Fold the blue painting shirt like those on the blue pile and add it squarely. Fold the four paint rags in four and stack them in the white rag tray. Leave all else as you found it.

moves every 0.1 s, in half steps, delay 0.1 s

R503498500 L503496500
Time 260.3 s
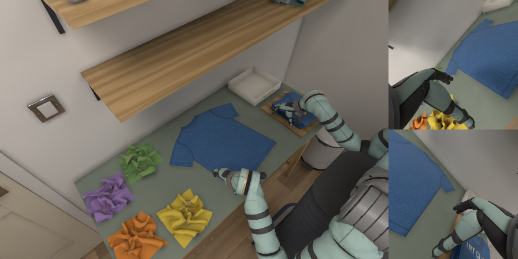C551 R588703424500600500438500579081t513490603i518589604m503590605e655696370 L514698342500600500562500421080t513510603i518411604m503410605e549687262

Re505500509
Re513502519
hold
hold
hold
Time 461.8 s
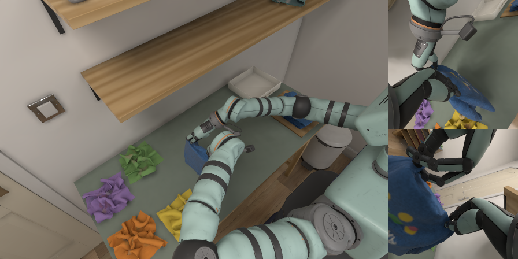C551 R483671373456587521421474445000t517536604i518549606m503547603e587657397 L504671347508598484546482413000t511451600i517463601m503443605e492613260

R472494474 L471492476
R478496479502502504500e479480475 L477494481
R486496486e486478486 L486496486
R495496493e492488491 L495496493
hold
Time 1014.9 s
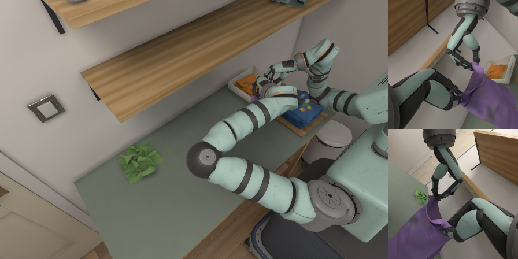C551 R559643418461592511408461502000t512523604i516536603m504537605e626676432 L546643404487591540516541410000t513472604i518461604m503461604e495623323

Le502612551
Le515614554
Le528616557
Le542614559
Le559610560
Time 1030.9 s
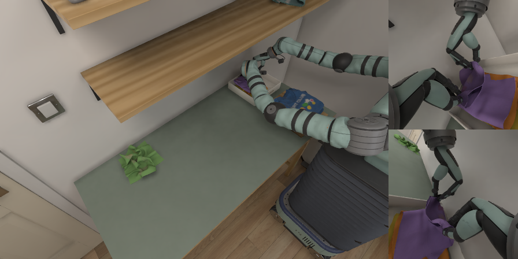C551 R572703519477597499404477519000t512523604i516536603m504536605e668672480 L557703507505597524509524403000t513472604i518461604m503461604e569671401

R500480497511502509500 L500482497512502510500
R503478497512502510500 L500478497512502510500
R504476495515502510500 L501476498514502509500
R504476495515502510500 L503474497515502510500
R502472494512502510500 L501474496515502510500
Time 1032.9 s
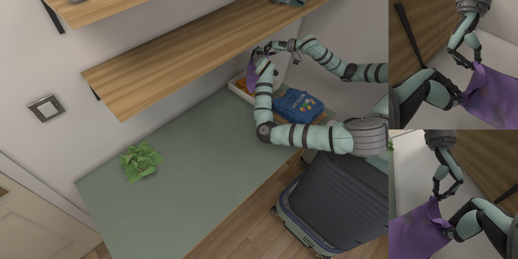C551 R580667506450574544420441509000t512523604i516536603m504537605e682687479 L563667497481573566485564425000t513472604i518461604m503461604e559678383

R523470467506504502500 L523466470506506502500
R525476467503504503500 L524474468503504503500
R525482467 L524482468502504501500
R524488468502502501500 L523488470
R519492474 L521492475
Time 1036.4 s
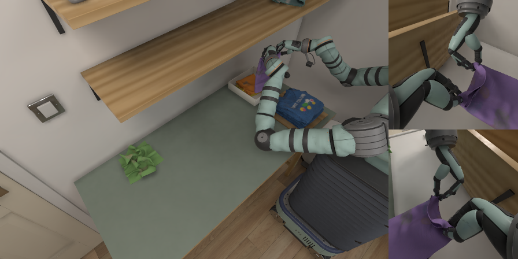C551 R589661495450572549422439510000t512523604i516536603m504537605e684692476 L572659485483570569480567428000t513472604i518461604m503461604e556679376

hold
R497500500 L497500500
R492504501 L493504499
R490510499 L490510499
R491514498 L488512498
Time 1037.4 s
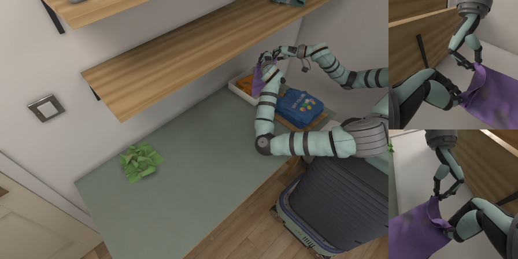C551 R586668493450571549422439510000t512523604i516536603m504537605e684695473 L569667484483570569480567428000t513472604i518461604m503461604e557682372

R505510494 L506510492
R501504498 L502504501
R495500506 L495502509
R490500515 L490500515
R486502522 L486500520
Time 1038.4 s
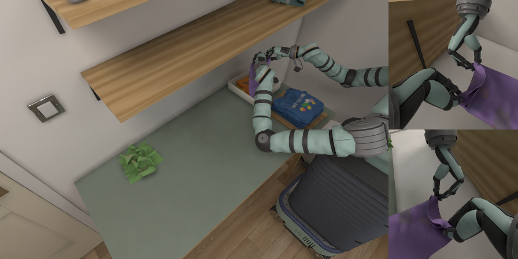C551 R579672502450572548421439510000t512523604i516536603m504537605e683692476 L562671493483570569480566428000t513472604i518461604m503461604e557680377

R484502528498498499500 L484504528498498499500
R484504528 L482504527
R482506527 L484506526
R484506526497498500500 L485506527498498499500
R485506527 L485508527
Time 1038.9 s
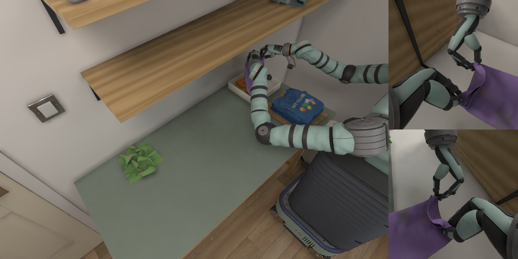C551 R574674510450573546421440510000t512523604i516536603m504537605e680687478 L557674501483571568482566427000t513472604i518461604m503461604e558676383

R486508530498500499500 L485508527497498500500
R485508527498498499500 L484508526497498500500
R485508527498498499500 L487510525498498499500
R485510527498500499500 L487510525498498499500
R487512525498500499500 L487512525497498500500
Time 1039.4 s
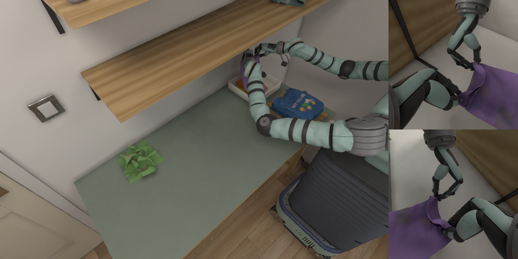C551 R569678519451575545420441510000t512523604i516536603m504537605e677681480 L552677509483573566484564425000t513472604i518461604m503461604e560671390

R487510525497498500500 L487512525497500500500
R487512525496500499500 L487512525497500497500
R487512525 L486512522
R486512522498500499500 L489512519498498499500
R489510519 L490510518497498500500
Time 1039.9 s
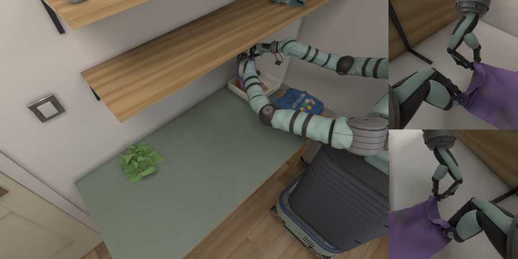C551 R564682526451577542419442511000t512523604i516536603m504537605e672675481 L547682516484575564485563423000t513472604i518461604m503461604e564666398

R494506513498500499500 L494506513497500500500
R496504507 L498504506
R499500502 L502498501
hold
L504496495
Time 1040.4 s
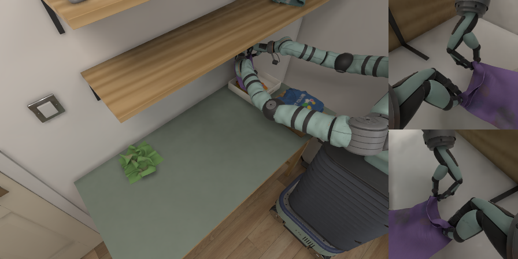C551 R562684529452577542419443512000t512523604i516536603m504537605e670673481 L546684519484576563485562423000t513472604i518461604m503461604e567665402

hold
hold
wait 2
L505494494
L506494492
R504496495
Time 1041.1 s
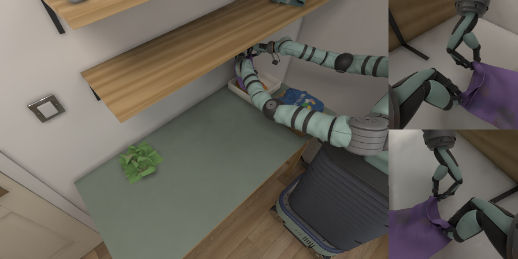C551 R562684529452577542419443512000t512523604i516536603m504537605e670673481 L546684519484576563485562423000t513472604i518461604m503461604e567665402

hold
hold
hold
R501506498497498497500 L505504497498498499500
R500516503495496496500 L505514497495496496500
R500524506493494496500 L505524497491494495500
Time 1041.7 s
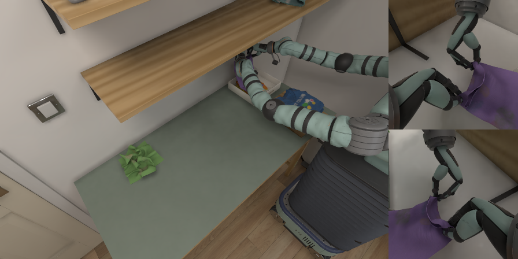C551 R562686529452578540418444512000t512523604i516536603m504537605e670671481 L546686519484576562487561422000t513472604i518461604m503461604e568665403

R502530504490494494500 L505530497490494494500
R503530503488494493500 L505532497488492493500
R503526500488492493500 L505528497488492493500
R507520495486494491500 L508520494486494491500
R511514491486494488500 L512514486485494490500
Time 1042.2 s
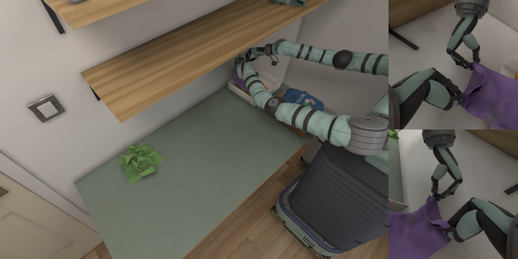C551 R562695530455585529414451512000t512523604i516536603m504537605e665667480 L546695519486584553496553415000t513472604i518461604m503461604e571665406

R513510485486494488500 L515508482485494490500
R515506479486496491500 L517508480486496491500
R517506480485496490500 L518508479486496491500
R518508481486496488500 L519508477485496490500e491492495
R517508480486496488500 L516508477486496488500
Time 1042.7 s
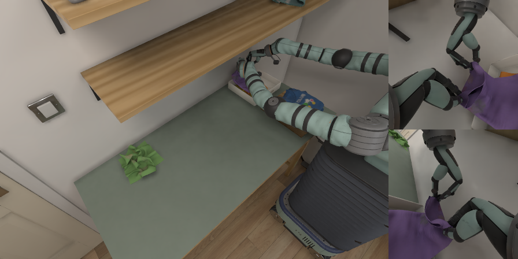C551 R565699527464592515409462513000t512523604i516536603m504537605e665665480 L550699515492591541505541409000t513472604i518461604m503461604e568663403

R518508481486498488500 L518508479486498488500
R518506479486498488500 L519508477486498488500
R519508477485498490500 L519506477486498488500
R520506480486498491500 L519506477485498490500
R518504481489498491500 L518504479488498493500
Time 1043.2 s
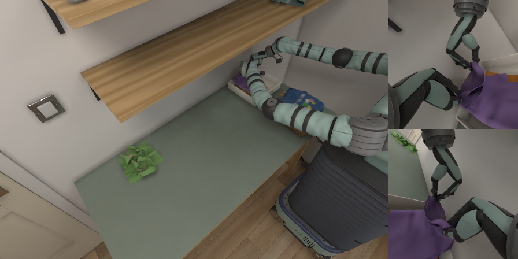C551 R569703522473596501405474516000t512523604i516536603m504536605e666666481 L555702509502596528511528405000t513472604i518461604m503461604e565663401

R515502482491498492500 L514502483492498494500
R513500485494498495500 L510500488494498495500
L508498491495500496500
R504496495498500499500
L503496497
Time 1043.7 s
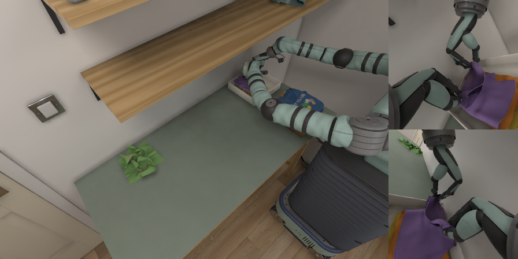C551 R572704519478598496403479516000t512523604i516536603m504536605e667666481 L557704506506597522513521403000t513472604i518461604m503461604e565663400

R504496495
hold
hold
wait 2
L501496498
hold
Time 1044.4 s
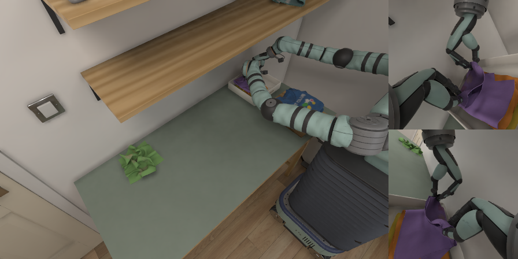C551 R572704519479598495403480516000t512523604i516536603m504536605e667666481 L557704506507597522513521403000t513472604i518461604m503461604e565663401

L501496498
hold
hold
R504494495503500503500 L503496497503500503500
R504492495505500504500 L501492498506500505500
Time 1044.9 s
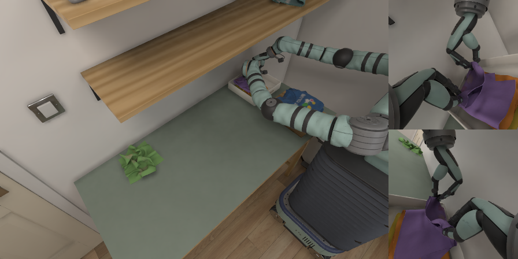C551 R572704519478597496403479515000t512523604i516536603m504536605e667667482 L557704507506597523513522403000t513472604i518461604m503461604e565663401

R504488498508502506500 L500488500508502506500
R501484498511504509500 L498486499509502508500
R503482497511504509500e518506510 L500482497511502509500
R504480495512502510500 L501480498514504509500
R504476495514502512500 L501476498515504510500
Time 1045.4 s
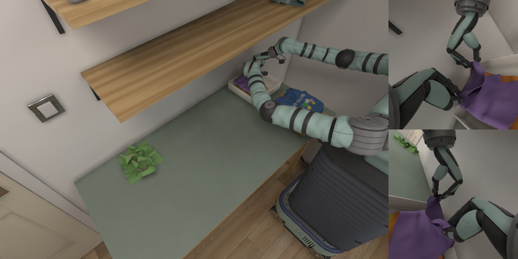C551 R571700519470595506406470515000t512523604i516536603m504536605e673670484 L556700507499595532509532406000t513472604i518461604m503461604e563664398

R504474495512502510500 L501474496514502512500
R502472494514502509500 L502472494512502510500
R502472494515504510500 L504472495514504509500
R502470494514502512500 L502470494514504509500
R504468493512502510500 L502468494514502509500
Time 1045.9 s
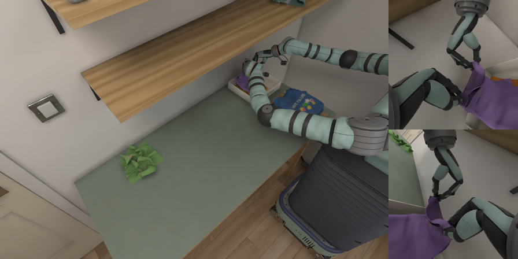C551 R571693519461590519410459513000t512523604i516536603m504536605e679672486 L556693507491590544502544410000t513472604i518461604m503461604e559665393

R505464491512502510500 L506462492515502510500
R506460490514500512500 L507460488514500512500
R509456486515500510500 L507456488512500510500
R510454485514502509500 L510452488514502509500
R511454483512502510500 L510452485515502510500e490500484
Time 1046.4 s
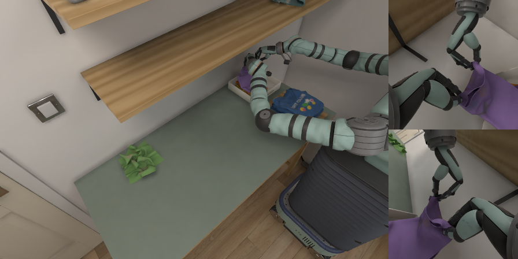C551 R573682517453583530414449509000t512523604i516536603m504536605e683674488 L557682505483582555496555417000t513472604i518461604m503461604e557666389

R511454483512500510500 L510454482515502510500
R513456482512500507500 L513454482512502507500
R514456480512502507500 L513456482510500506500
R516456477509502508500 L515458479508502506500
R518456476506502505500 L519456477508502506500
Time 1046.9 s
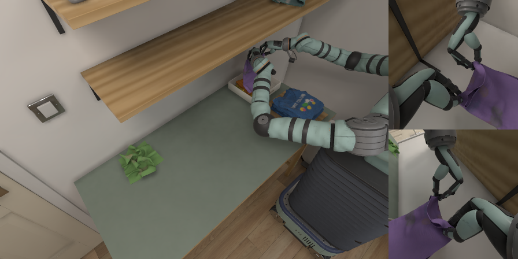C551 R576670512447575539419441504000t512523604i516536603m504537605e687676488 L560670501478574563491563423000t513472604i518461604m503461604e554667384

R518458476507502504500 L519456477509502505500
R515458476507500504500 L515456479507502504500
R513458482506500505500 L511458483505502504500
R509460489506500505500 L507462488505500504500
R506468492 L506468492505500504500
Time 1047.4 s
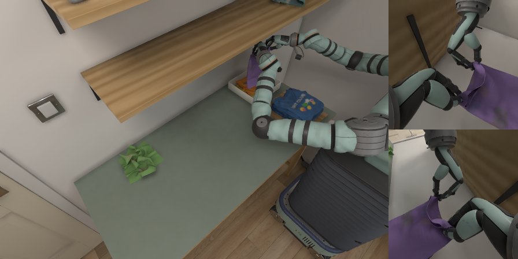C551 R579659507444570544422438501000t512523604i516536603m504537605e688676489 L563659496475569568487567427000t513472604i518461604m503461604e553665381

R504476495503500503500 L507476495503500503500
R503484497 L504486498
L501492498
hold
hold
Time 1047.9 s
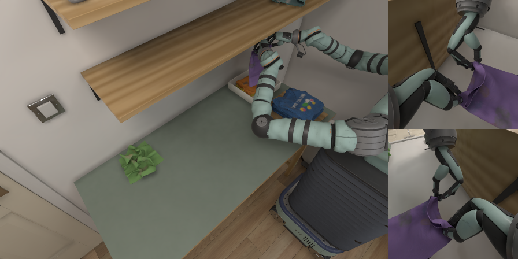C551 R580657507444569545422437500000t512523604i516536603m504537605e687675489 L564656496474568569486568428000t513472604i518461604m503461604e552664381

hold
hold
hold
R501498498
hold
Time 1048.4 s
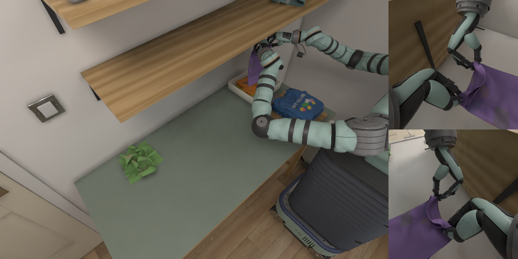C551 R579657507444569545422437500000t512523604i516536603m504537605e687675489 L564656496475568569486568428000t513472604i518461604m503461604e552664381

hold
hold
hold
hold
hold
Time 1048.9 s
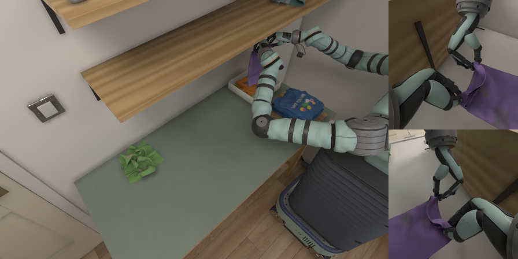C551 R579657507444569545422437500000t512523604i516536603m504537605e687675489 L564656496475568569486568428000t513472604i518461604m503461604e552664381

hold
hold
hold
hold
hold
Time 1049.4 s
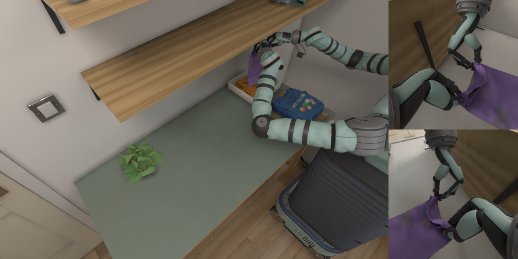C551 R579657507444569545422437500000t512523604i516536603m504537605e687675489 L564656496475568569486568428000t513472604i518461604m503461604e552664381

hold
hold
hold
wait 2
B500501500
B500507500
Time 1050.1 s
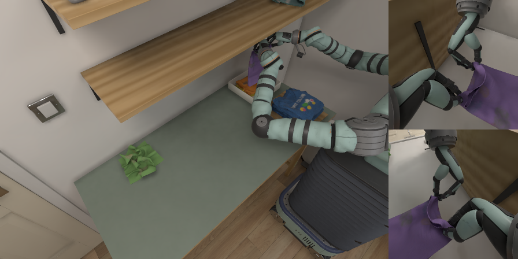C551 R579657507444569545422437500000t512523604i516536603m504537605e687675489 L563656496475568569486568428000t513472604i518461604m503461604e552664381

B499518500
B498530500
B497540500
B497549500
B497556500
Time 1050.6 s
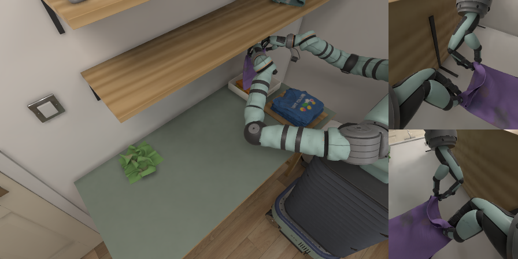C551 R566657495444569545422437500000t512523604i516536603m504537605e674675477 L550656484474568569486568428000t513472604i518461604m503461604e539664369

L501498498 B496560499
B496563499
B496563500
B496561500
B496556500
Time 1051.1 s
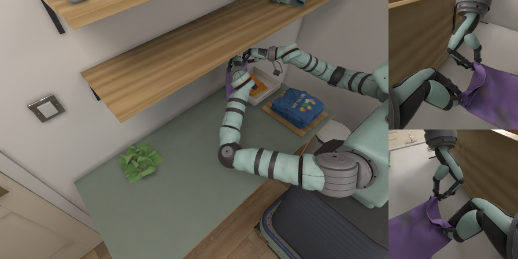C551 R541657472444569545422437500000t512523604i516536603m504537605e649675454 L525656461475568569486568428000t513472604i518461604m503461604e513664347

B497549500
B498541500
B498530500
B498519500
hold
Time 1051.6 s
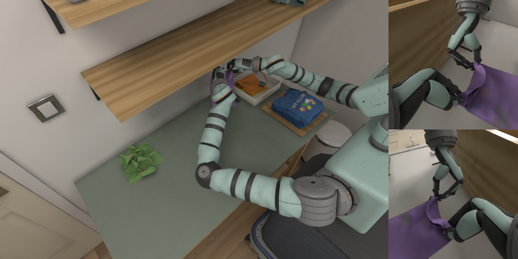C551 R525657458444569546422437500000t512523604i516536603m504537605e634675441 L509656447475568569487568428000t513472604i518461604m503461604e499664334

hold
hold
hold
R497496495
hold
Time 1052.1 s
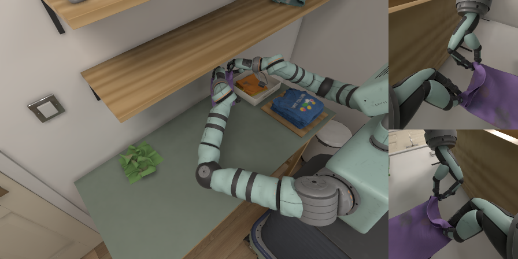C551 R526657459444569545422437500000t512523604i516536603m504537605e634675441 L510656448475568569486568428000t513472604i518461604m503461604e498664333

hold
hold
hold
hold
hold
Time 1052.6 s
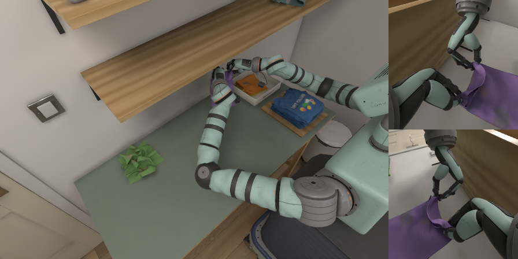C551 R526657459444569545422437500000t512523604i516536603m504537605e634675441 L510656448475568569486568428000t513472604i518461604m503461604e498664333

hold
hold
hold
hold
hold
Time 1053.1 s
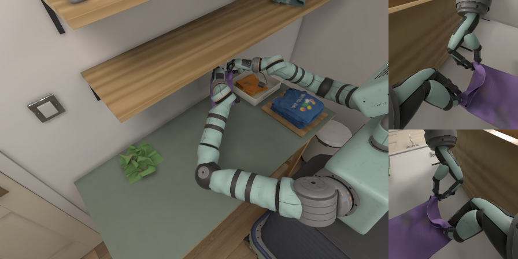C551 R526657459444569545422437500000t512523604i516536603m504537605e634675441 L510656448475568569486568428000t513472604i518461604m503461604e498664333

hold
hold
hold
hold
hold
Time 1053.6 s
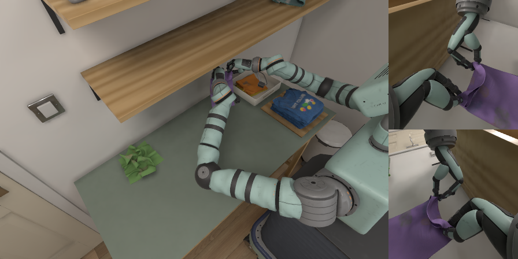C551 R526657459444569545422437500000t512523604i516536603m504537605e634675441 L510656448475568569486568428000t513472604i518461604m503461604e498664333

R503506497498500499500 L503506497498500499500
R503514497497498497500 L504516495497498497500
R504524495495496496500 L507524495495496496500
R507534495494496495500 L509532492495496496500
R509540492491496495500 L510540488493496496500
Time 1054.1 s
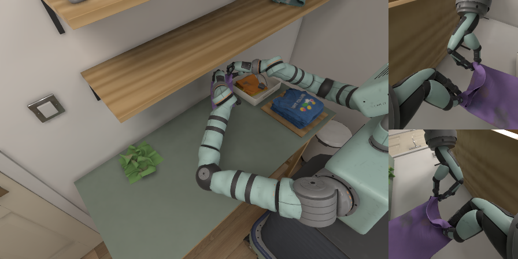C551 R526663458445572542420439500000t512523604i516536603m504537605e635676440 L511662447475571566490566426000t513472604i518461604m503461604e499668333

R509540489491496495500 L512540486491496495500
R510540488492496494500 L513540485491496495500
R512538486492496494500 L514540483492496494500
R515538482492496494500 L517538480492496494500
R516536477492496494500 L519536477492496494500
